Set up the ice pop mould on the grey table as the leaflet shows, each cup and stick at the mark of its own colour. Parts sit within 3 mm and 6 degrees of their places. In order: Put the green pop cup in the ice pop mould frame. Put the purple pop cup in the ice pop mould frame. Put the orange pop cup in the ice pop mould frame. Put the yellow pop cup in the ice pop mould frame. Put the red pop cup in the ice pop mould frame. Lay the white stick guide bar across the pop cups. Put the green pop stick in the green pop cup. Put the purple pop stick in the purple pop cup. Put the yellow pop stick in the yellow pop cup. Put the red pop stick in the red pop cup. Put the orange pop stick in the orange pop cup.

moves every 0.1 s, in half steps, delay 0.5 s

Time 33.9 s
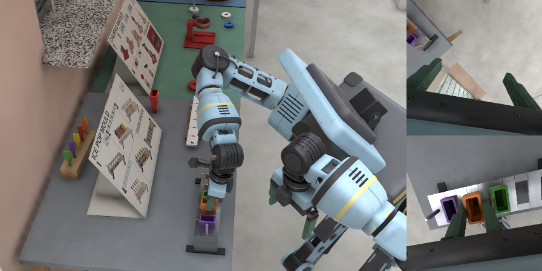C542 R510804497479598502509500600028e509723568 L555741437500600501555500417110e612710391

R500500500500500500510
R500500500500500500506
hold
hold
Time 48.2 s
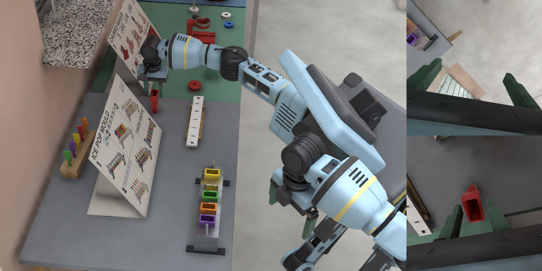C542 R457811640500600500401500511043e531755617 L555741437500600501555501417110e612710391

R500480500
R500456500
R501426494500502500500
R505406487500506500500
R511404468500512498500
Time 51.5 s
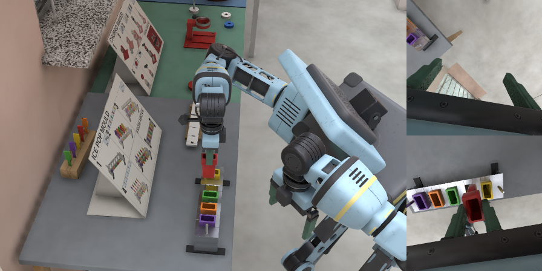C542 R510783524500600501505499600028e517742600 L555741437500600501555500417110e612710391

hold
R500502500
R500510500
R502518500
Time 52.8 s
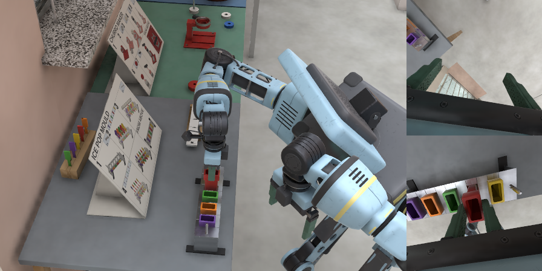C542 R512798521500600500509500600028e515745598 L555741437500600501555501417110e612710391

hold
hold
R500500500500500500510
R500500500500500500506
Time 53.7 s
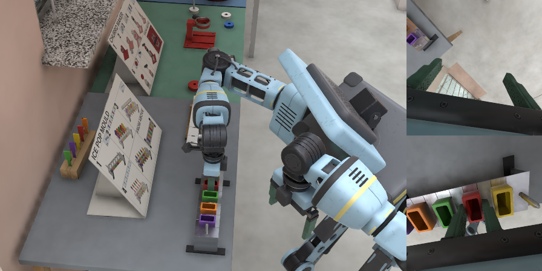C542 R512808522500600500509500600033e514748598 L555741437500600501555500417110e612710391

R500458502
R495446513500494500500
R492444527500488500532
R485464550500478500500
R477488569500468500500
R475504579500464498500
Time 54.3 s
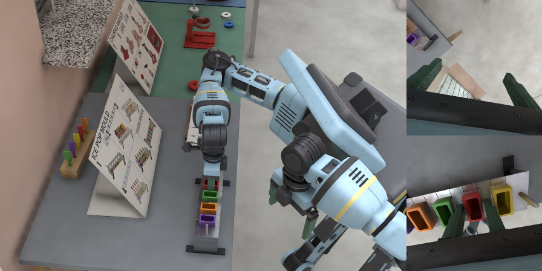C542 R512807521500600500508500600034e514748598 L555741437500600501555500417110e612710391

R475510581500462498500
R475512581500462500500
R474512583502462500500
R474512583502462500500
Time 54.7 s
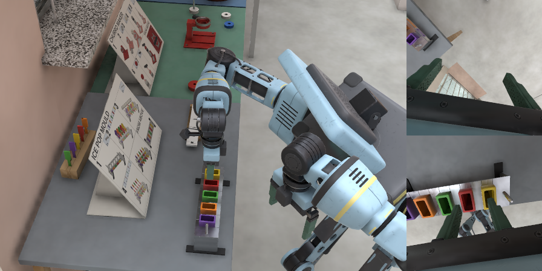C542 R510796527499600500499500600054e519747604 L555741437500600501555501417110e612710391

R477514581500462500500
R481514582500462500500e552518533
R483512582502462500500
R489512583502460500500
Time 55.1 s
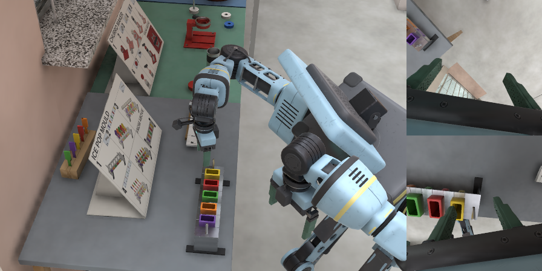C542 R505798545500600499472501596066e531753617 L555741437500600501555501417110e612710391

R491510584500460500500
R494512585500462500500
R497512583500462500500
R499512584500462500500
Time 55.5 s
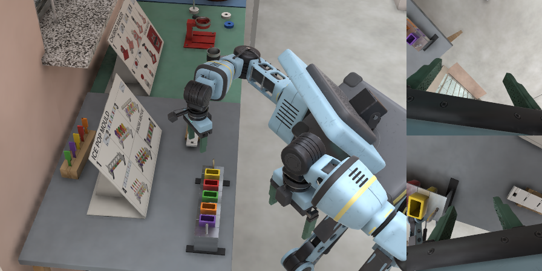C542 R499801563500600499446501584066e543759625 L555741437500600501555501417110e612710391

R500512586502462500500
R503512584502462500500e545506511
R503512584500462500500e545502511
R505512585500462500500
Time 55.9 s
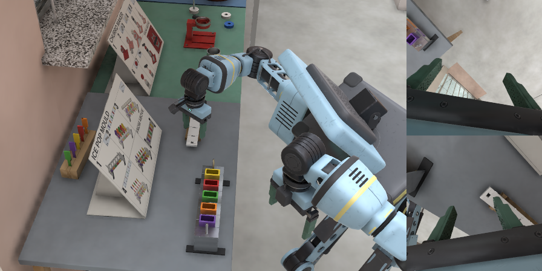C542 R497803581500600500424500565066e554763631 L555741437500600501555501417110e612710391

R503514582500462500500
R502524570500468500500
R501534553502476500500
R502536531502486502500
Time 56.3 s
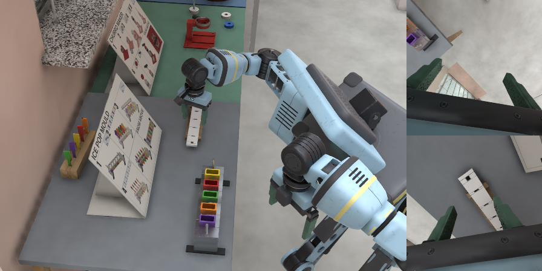C542 R497806599500600500409500541066e565766633 L555741437500600501555501417110e612710391

R501532513
R500520502500498500500
hold
hold
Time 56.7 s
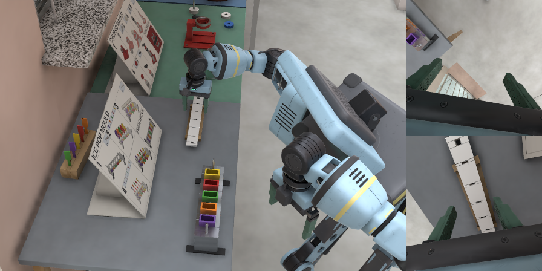C542 R498809617500600499401501515066e571767635 L555741437500600501555501417110e612710391

hold
R500512502500500500490
R500526502
R500538502
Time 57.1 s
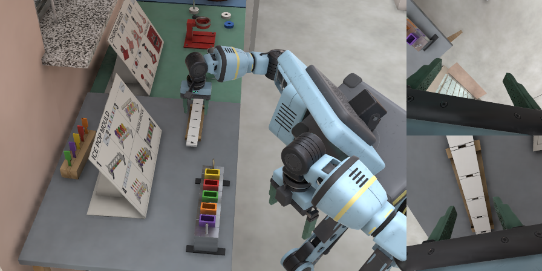C542 R498816621500600500400500508066e573769635 L555741437500600501555501417110e612710391

R499542504
R497536504
R500524500
R500512498
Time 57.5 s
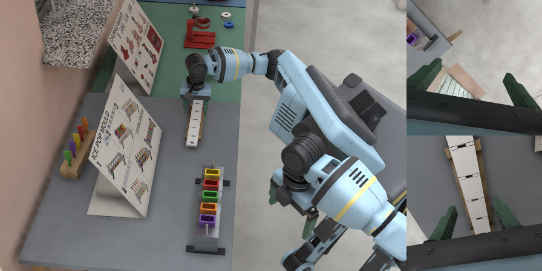C542 R498818621500600500400500508057e573769635 L555741437500600501555501417110e612710391

hold
hold
R500500500500502500475
hold
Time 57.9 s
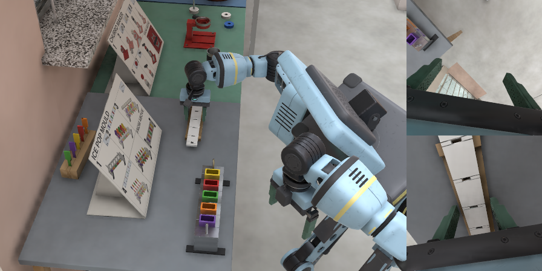C542 R497825622500600500400500508056e573770635 L555741437500600501555500417110e612710391

hold
hold
hold
hold
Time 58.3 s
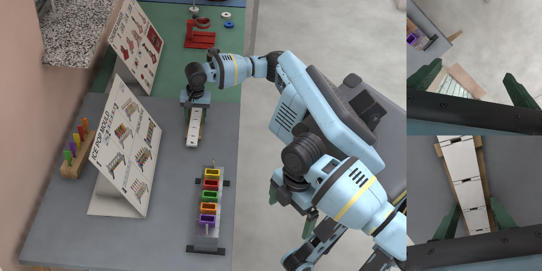C542 R498826622500600500400500508056e574770635 L555741437500600501555501417110e612710391

R500480500
R499460496e498486502
R501444478
R503438456
R505450429
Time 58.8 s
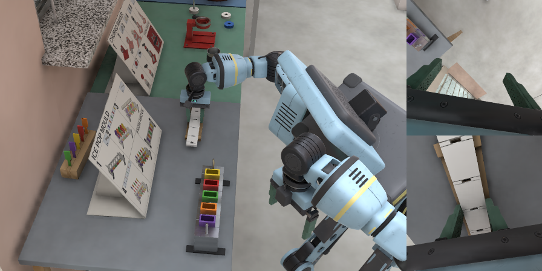C542 R498826622500600500400500509039e574770635 L555741437500600501555500417110e612710391

R503464409
R503472400
R503474396500500500500
R504474395
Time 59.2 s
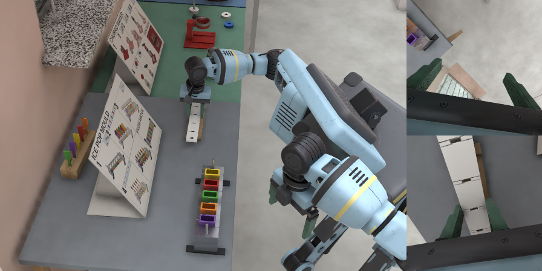C542 R498817618500600500400500509039e573768635 L555741437500600501555500417110e612709391

R505474397
R505474397
R503476396
R503476396500500500500
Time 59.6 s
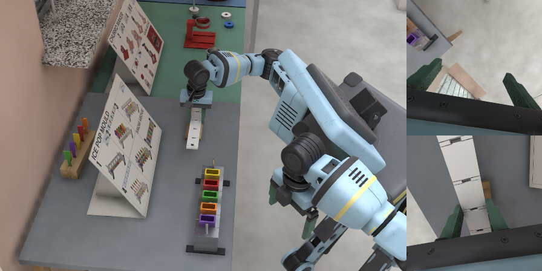C542 R499810599500600500400500509039e567767634 L555741437500600501555500417110e612710391

R503474396
R503474396
R505474397
R505474397
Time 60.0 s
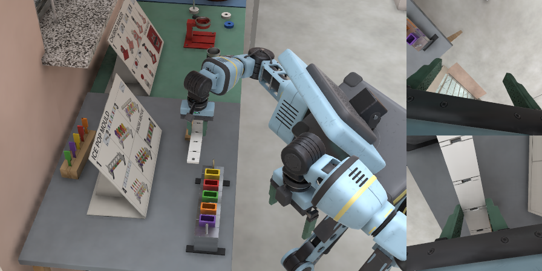C542 R500804576500600500400500509039e555764631 L555741437500600501555500417110e612710391

R503474396e424460433
R503474396e428464424
R505476397
R505474399
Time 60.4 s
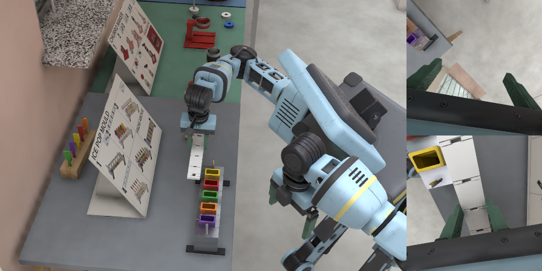C542 R501799553500600501400500509039e538757622 L555741437500600501555500417110e612710391

R504478405500500502500
R504496423
R503514447
R499522473e487508475
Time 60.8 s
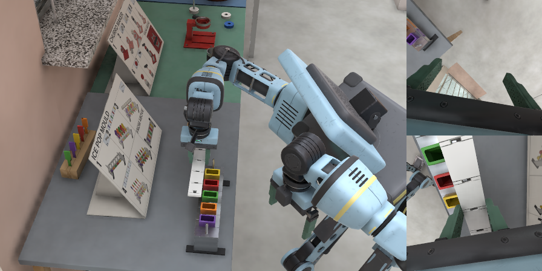C542 R502793531500600500400500509039e521748608 L555741437500600501555500417110e612710391

R498522491
R500518500
R502510500
R500504500
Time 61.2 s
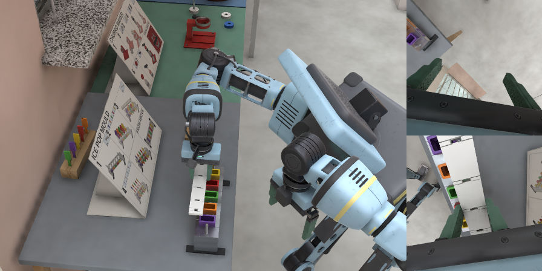C542 R503791512500600501400500509039e511741590 L555741437500600501555500417110e612710391

hold
hold
hold
R516504499
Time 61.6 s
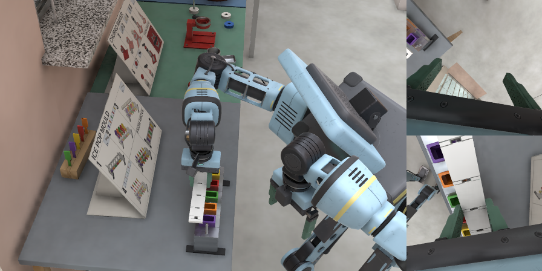C542 R503795510500600500400500509039e509742587 L555741437500600501555500417110e612710391

R533508497
R538510496
R531510496
R519516498
R506520499
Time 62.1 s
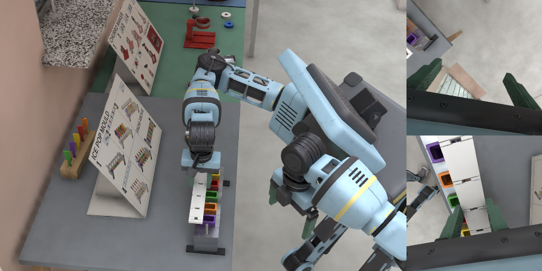C542 R503796510500600500400500509039e509742587 L555741437500600501555500417110e612710391

R500522500
R500522500
R500520500
R500518500
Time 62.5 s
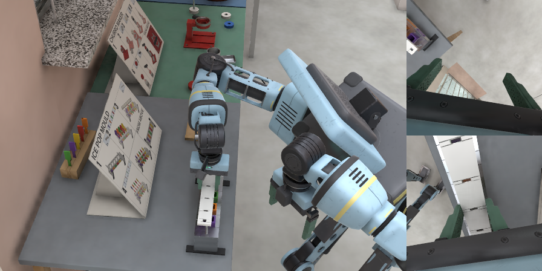C542 R510798509499600500400499509039e509742587 L555741437500600501555501417110e612710391

R500512500
hold
hold
R500502500500498500514
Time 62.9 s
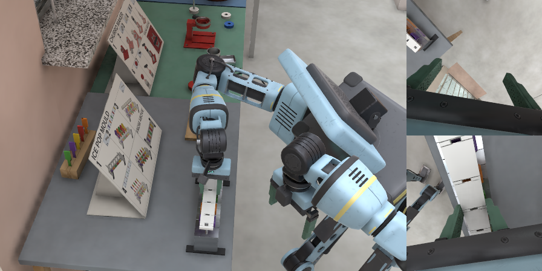C542 R511803509500600500400500509039e508744586 L555741437500600501555500417110e612710391

hold
hold
hold
hold
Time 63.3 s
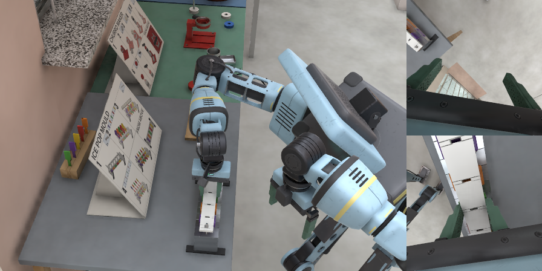C542 R511805509500600500400500509039e508745586 L555741437500600501555500417110e612710391

hold
R500482500e500500500
R500458500e502490500
R500430500e504478501
R502414500e505470497
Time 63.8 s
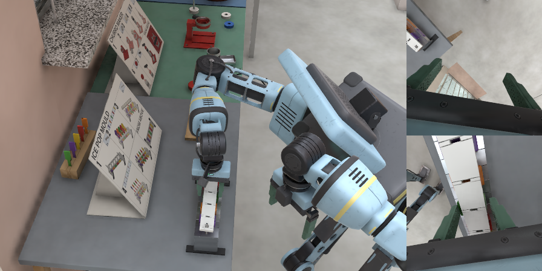C542 R511805509500600500400500508053e508745586 L555741437500600501555500417110e612710391

R502428500
R500454500
R500480500
hold
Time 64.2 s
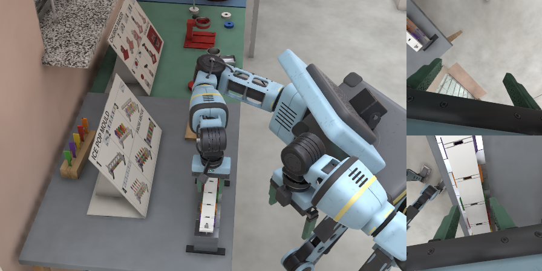C542 R511799509500600500400500508053e509744587 L555741437500600501555500417110e612710391

R500500500
hold
hold
B500501499
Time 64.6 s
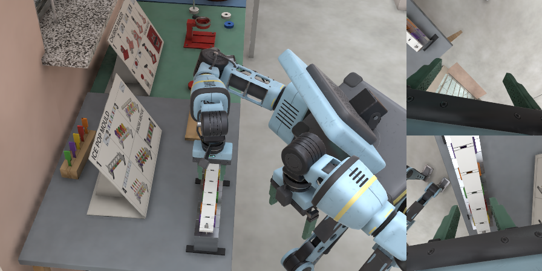C542 R511785509500600500400500508053e510738586 L555741437500600501555501417110e612710391

B500502497
B501504494
B501506492
B501507489
B502508487
B502510485
B502512483
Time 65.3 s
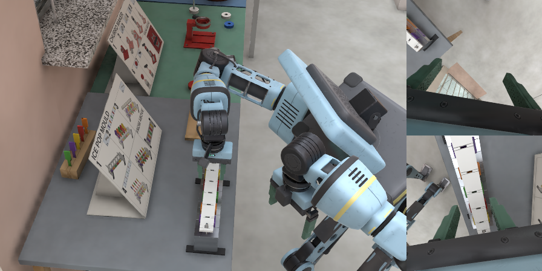C542 R511785509500600500400500509053e510738586 L555741437500600501555500416110e612710391

B502514480
B503515478
B503516476
B504517474
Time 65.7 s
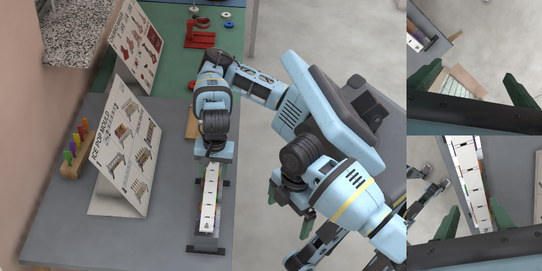C542 R512785511500600500401500512053e514738587 L554741437500600501552500415110e609710389

B504519472
B504521470
B504522467
B505523465
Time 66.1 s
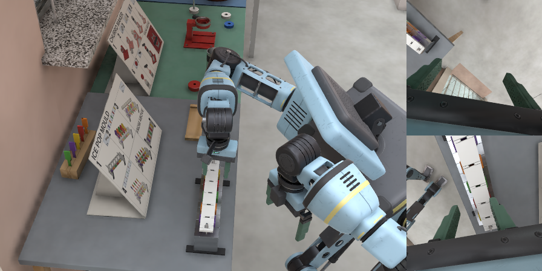C542 R515785512500600500402500518053e521738589 L552741436500600501547500412110e604710385

B505525464
B505526462
B506527460
B506528458
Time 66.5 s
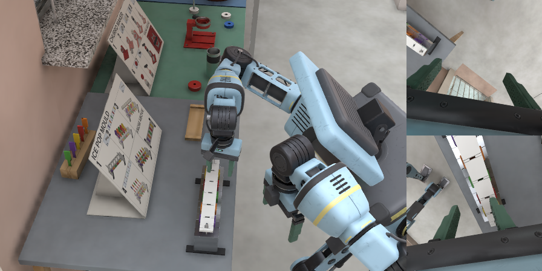C542 R518785515500600500403500526053e531738590 L549741436500600501540500408110e597710380

B506529457
B506531455
B507532453
B507532452
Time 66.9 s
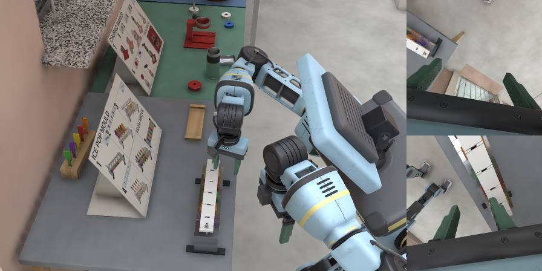C542 R523785517500600500407500536053e544738591 L545741435500600501529500404110e587710375

B507533450
B508534449
B508535448
B508536447
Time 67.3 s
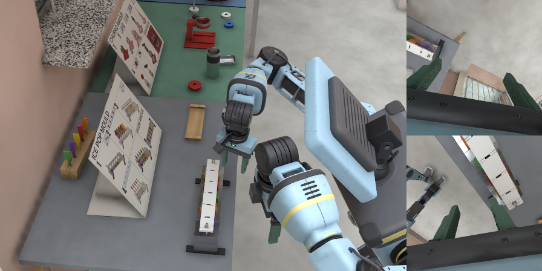C542 R529785519500600500412500548053e559738590 L540741436500600500517500401110e574710370

B508537446
B508538444
B508538444
B509538443
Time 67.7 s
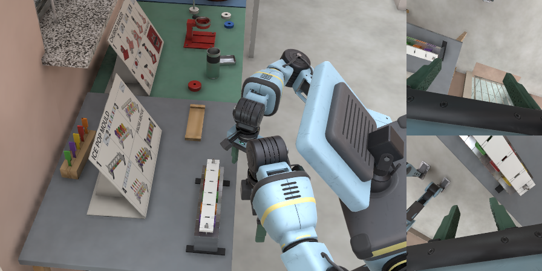C542 R537785521500600500421500561053e577738587 L535741437501600500502500400110e558710367

B509539442
B509539441
B509539441
B509540441
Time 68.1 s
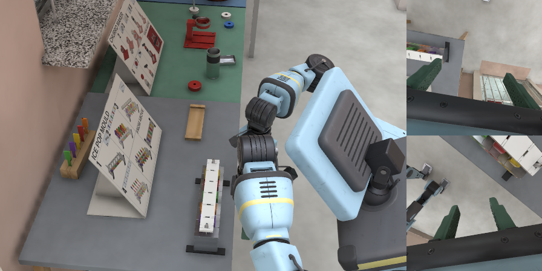C542 R545785521500600500432500573053e596738579 L529741438501600500485500401110e541710366

B509541440
B509541440
B509541440
B509540439
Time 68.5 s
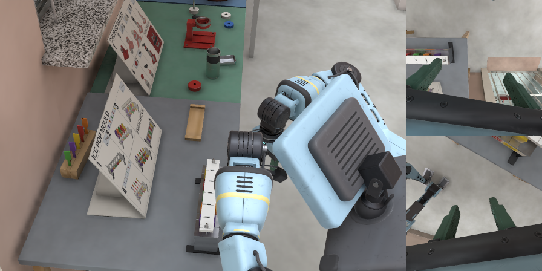C542 R554785520500600500446500584053e614738569 L524741441501600500468500405110e522710368

B510540439
B510541440
B509541440
B509540440
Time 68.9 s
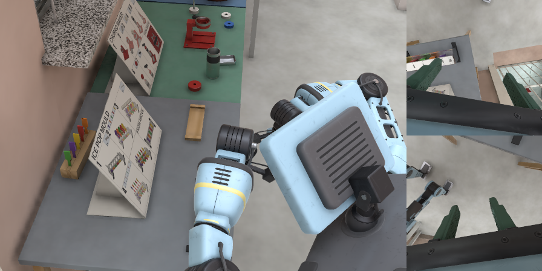C542 R563785517500600500462500592053e630738554 L519741445501600500451500413110e504710374

B509540440
B509540441
B509540441
B509539442
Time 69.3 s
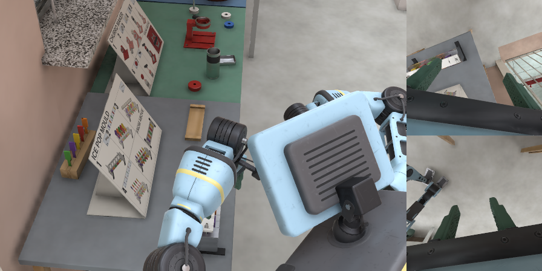C542 R571785514500600500479500598053e644738537 L515741451501600500436500423110e487710383

B509538443
B508538444
B508538444
B508537445
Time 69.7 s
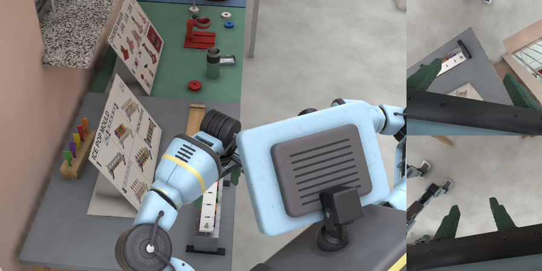C542 R578785508500600500497500600053e654738518 L511741456501600500423500436110e472710394

B508536446
B508535448
B508534449
B507533450
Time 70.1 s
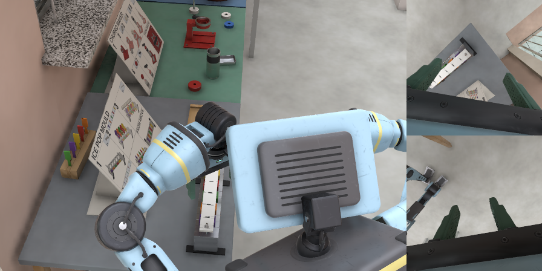C542 R584785501500600500515500599053e661738498 L509741462501600500413500450110e459710408

B507533451
B507532453
B507531455
B506529457
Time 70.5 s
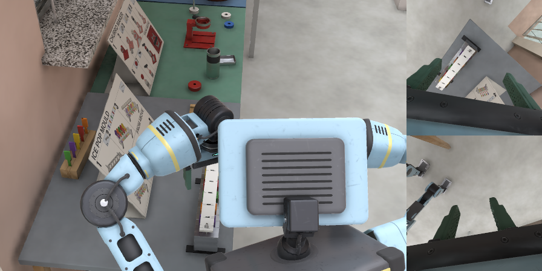C542 R588785494500600500531500595053e663738478 L508741468501600500406500465110e450710422

B506528458
B505527459
B505526461
B505525463
